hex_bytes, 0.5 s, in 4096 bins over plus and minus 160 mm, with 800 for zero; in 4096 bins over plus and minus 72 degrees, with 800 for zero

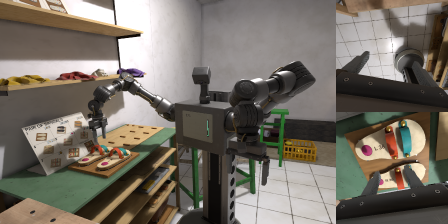R -435 415 1208, 0 100 0, 43 0 90, 60. L 247 377 647, 0 100 0, -72 0 69, 110. Base. Camera 568, -1 22 98, 100 5 0

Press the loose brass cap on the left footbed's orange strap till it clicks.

done
